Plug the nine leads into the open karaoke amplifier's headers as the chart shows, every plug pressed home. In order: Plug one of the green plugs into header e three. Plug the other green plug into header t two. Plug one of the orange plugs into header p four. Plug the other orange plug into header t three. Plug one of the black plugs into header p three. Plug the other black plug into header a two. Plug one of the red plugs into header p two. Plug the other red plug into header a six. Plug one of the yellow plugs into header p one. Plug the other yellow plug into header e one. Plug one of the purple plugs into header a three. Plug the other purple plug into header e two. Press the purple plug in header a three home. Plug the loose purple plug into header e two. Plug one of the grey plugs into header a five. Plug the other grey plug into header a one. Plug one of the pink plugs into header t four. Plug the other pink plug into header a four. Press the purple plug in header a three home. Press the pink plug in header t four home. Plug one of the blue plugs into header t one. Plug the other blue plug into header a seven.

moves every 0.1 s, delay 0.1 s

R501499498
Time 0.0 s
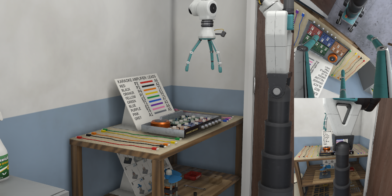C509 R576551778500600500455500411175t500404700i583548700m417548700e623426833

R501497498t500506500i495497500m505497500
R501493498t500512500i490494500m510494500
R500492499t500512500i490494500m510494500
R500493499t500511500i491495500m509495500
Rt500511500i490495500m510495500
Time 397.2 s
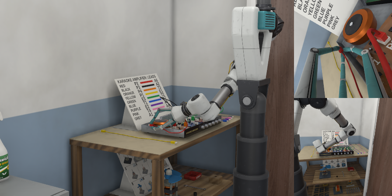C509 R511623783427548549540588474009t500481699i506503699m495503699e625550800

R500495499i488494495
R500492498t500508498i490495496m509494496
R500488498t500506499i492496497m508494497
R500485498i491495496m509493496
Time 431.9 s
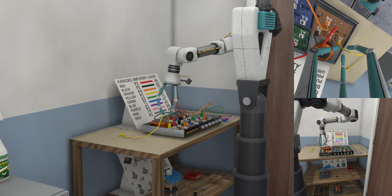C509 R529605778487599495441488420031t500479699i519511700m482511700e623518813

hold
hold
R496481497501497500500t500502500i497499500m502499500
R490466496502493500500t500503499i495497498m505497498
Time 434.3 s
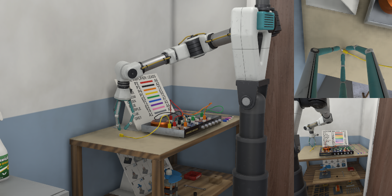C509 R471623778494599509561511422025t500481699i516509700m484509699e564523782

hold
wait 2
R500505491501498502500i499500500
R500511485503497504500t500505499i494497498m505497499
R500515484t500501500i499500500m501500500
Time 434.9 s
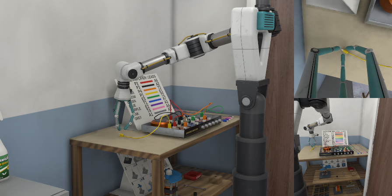C509 R471624777492599509562512422024t500481699i516509700m484509699e564523782

R499513488
R496508492
R494505493
R493501493i501500500
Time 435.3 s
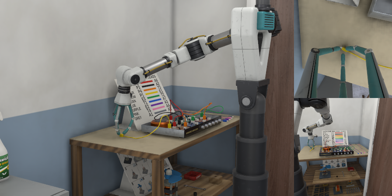C509 R470628774490599511563515424022t500482699i515509699m485509699e564526781

R493499492
R495497493
R498497495
R501497497
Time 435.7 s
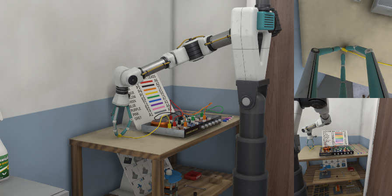C509 R468628772490599511563515424023t500482699i516509700m485509699e562527778

hold
hold
hold
hold
hold
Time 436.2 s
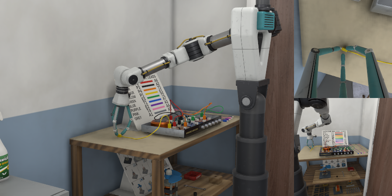C509 R468628771490599511563515424023t500482699i516509700m485509699e562527778

hold
R500498502500493500500
R501498504500487500500
R501501505500487500500
R502504503
R503505502
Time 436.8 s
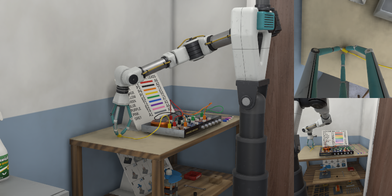C509 R468628773489599510570515430023t500482699i516509700m485509699e563526779

R504503503
R505500504
R506498504
R505496502
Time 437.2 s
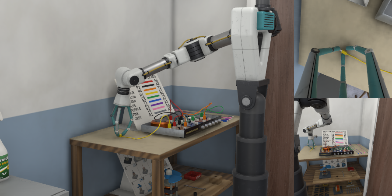C509 R469630774489599509572515432023t500482699i516509700m485509699e563527780

R503494500
R503493496
R503494494
R503496495
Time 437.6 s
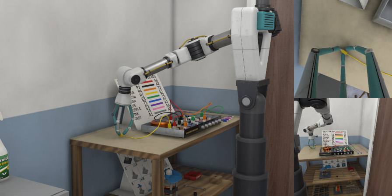C509 R470628775488599510572515432023t500482699i516509700m485509699e565527782

hold
hold
hold
hold
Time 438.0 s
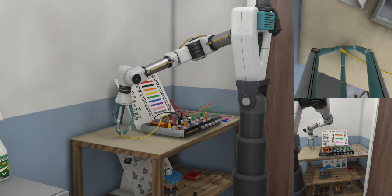C509 R471628774488599510572515432023t500482699i516509700m485509699e565526782

hold
hold
R502499497
R507498491500505500500
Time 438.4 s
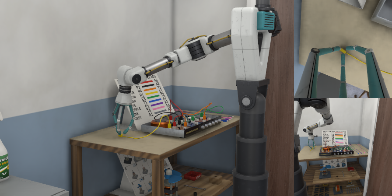C509 R471628774489599509572515432023t500482699i516509700m485509699e565526782

R512499485500509500500e504499504
R512501486500509500500
R508503491
R505503497
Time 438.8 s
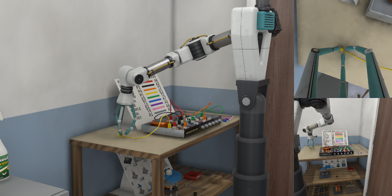C509 R473628771489599510567515427023t500482699i516509700m485509699e566526784

R504503501
R505502503
R506502504
R506502503
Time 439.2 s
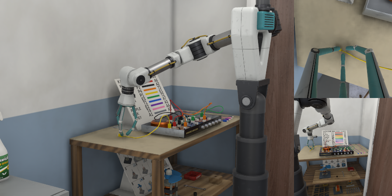C509 R474628771489599511565515426023t500483699i516509700m485509699e567526784

R505502503
R502499502
R499496501500500500500
R494493502t500499501
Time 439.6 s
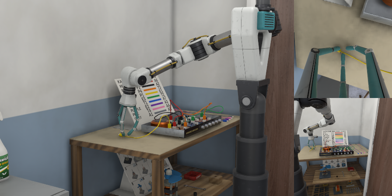C509 R476629772489599511565515426023t500482699i516509700m485509699e568526785

R491493503
R493494502
Rt500501499
hold
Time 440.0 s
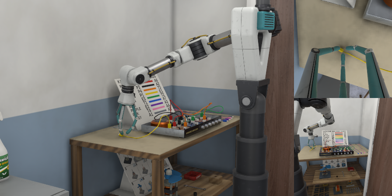C509 R474627773489599510565515426023t500481700i516509700m485509699e567526784

R500498499
hold
R500499499
hold
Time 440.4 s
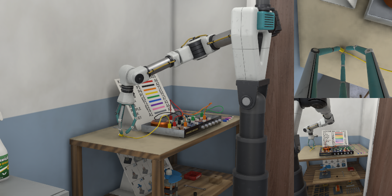C509 R473627773489599510565515426023t500482699i516509700m485509699e567526784

hold
hold
hold
hold
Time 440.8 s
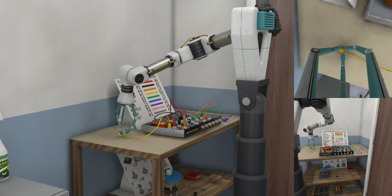C509 R473627773489599510565515426023t500482699i516509700m485509699e567526784

hold
hold
hold
hold
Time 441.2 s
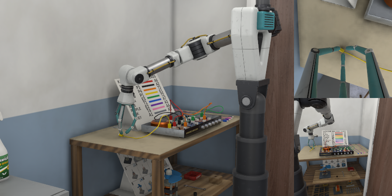C509 R473627773489599510565515426023t500482699i516509700m485509699e567526784

hold
hold
hold
hold
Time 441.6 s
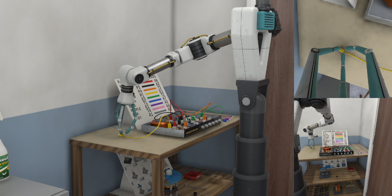C509 R473627773489599510565515426023t500482699i516509700m485509699e567526784

hold
hold
hold
hold
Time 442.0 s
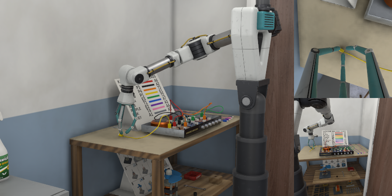C509 R473627773489599510565515426023t500482699i516509700m485509699e567526784

hold
hold
hold
hold
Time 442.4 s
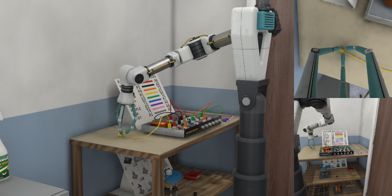C509 R473627773489599510565515426023t500482699i516509700m485509699e567526784

hold
hold
hold
hold
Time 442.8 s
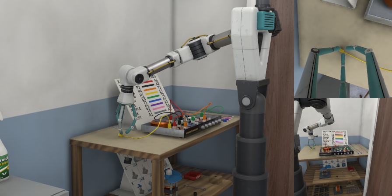C509 R473627773489599510565515426023t500482699i516509700m485509699e567526784

hold
hold
hold
hold
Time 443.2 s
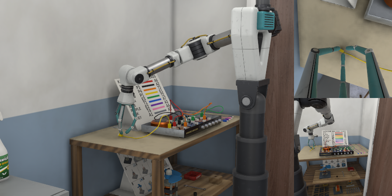C509 R473627773489599510565515426023t500482699i516509700m485509699e567526784

hold
hold
hold
hold
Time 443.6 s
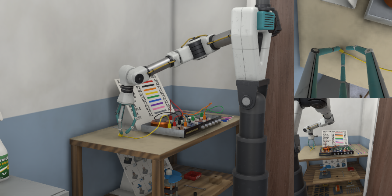C509 R473627773489599510565515426023t500482699i516509700m485509699e567526784

hold
hold
hold
hold
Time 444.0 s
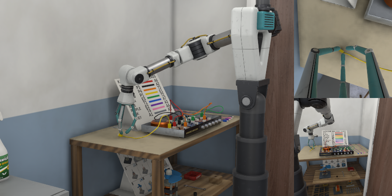C509 R473627773489599510565515426023t500482699i516509700m485509699e567526784

hold
hold
hold
hold
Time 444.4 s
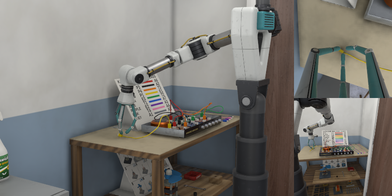C509 R473627773489599510565515426023t500482699i516509700m485509699e567526784

hold
hold
hold
hold
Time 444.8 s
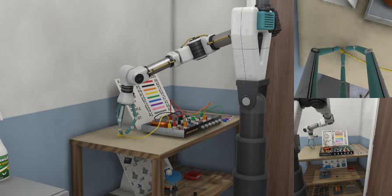C509 R473627773489599510565515426023t500482699i516509700m485509699e567526784

hold
hold
hold
R496500501500499500500
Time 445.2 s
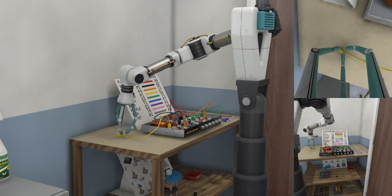C509 R473627773489599510565515426023t500482699i516509700m485509699e567526784

R493501503500498500500
R494502503
R499502503
R503502503
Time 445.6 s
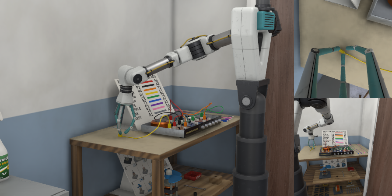C509 R472628774489599510567515427023t500482699i516509700m485509699e566526783

R505502504m499500501
R503502501m501500501
R502501499
R500502497m504500500
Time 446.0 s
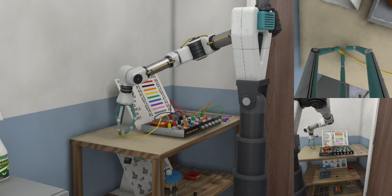C509 R472628775489599510567515427025t500482699i516509700m481509700e566526784

R500503495m504500500
R500506496m504500500
R500507497
R501509498
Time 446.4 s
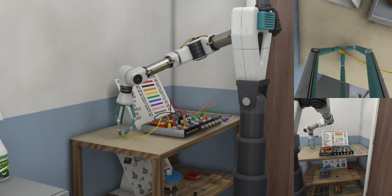C509 R472628774489599510567515427022t500482699i516509700m485507699e566526783

R501509500m500503502
R502509500
R502508501501500499500t500502500i497499500m497504503
Rt500504501i496498500
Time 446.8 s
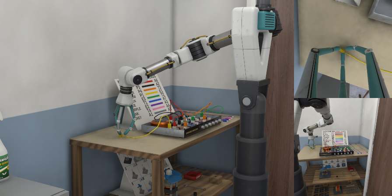C509 R471628773488599510567515427020t500482699i516509700m488506697e566527783

Ri496498500m496504503
Rt500501500i499499500m497503503
Rt500503498i496498498m501500501
R503508501
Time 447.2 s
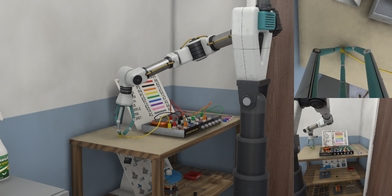C509 R471629773488599510567515427015t500485700i512507699m488506697e566527782

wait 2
R501502500
R500497498
R499495498t500499500i502501501m500501502
R500495498500501499500t500497500i505502501m498502502
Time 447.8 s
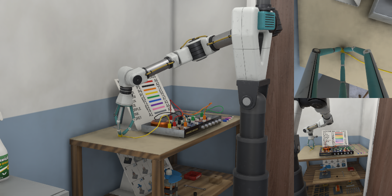C509 R471629773489599510567515427012t500487698i508505698m488506697e565527782

R502495496496503495500t500495501i507504502m496503502
R503495493492505492500
R503498493492504492500
R502502494
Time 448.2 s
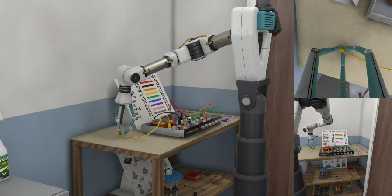C509 R472628773493600507566510425022t500483699i515509699m485508699e564526781

R504503498497501498500
R505501501
R506501502
R507502503e503498504
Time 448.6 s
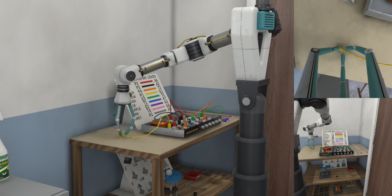C509 R473628771497600502564503423023t500482699i515509700m485509699e563527779

R507503504
R506503504t500500501
R503501505
R499499504501500500500t500499501
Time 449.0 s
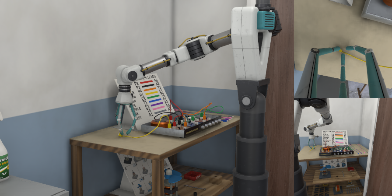C509 R475628773497600501564503423022t500483699i515509700m485509699e564526781

R495498505506500504500t500498501
R494498504510500508500
R497499503509500508500
R500500501
